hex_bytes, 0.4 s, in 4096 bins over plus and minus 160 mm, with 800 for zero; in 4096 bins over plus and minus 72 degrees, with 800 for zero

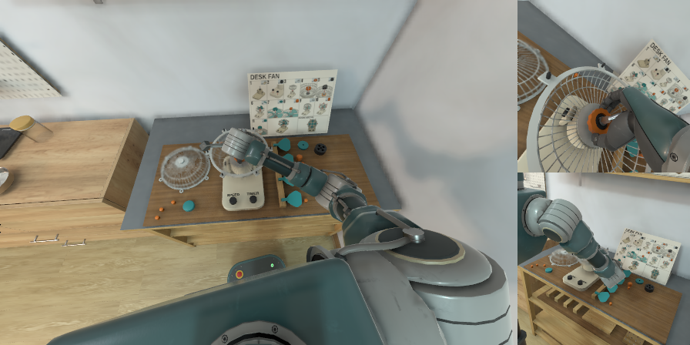R -78 578 413, 1 100 0, -4 0 100, 46, tips 15 14 124, 23 74 125, 6 76 125, -10 41 56, -22 42 51. Base. Head -14 60. Camera 727, 0 87 49, 100 0 0

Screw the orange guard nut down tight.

7ED8007F97FB7FCA51AD18008008008008008008008008007FD80F7F7800800800800800800800800
